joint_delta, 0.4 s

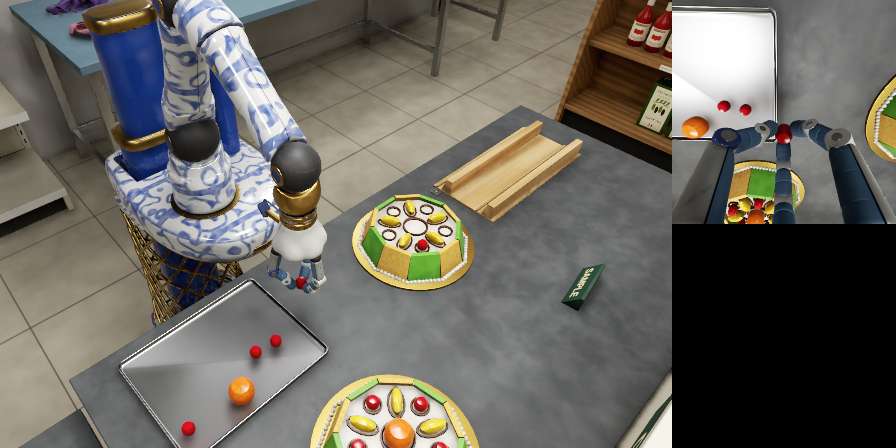R joints 11 14 7 112 -3 54 -65, 458 -37 963, 1 -1 -100, 46 89 -1, 17, tips 0 -16 147, 14 8 147, -15 8 146. Torso joints 495. Base. Camera 940 -403 1675, -53 49 -69, 68 74 1

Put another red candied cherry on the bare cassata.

R378483556521492504695485t500506498i493495496m506496497 B500500500
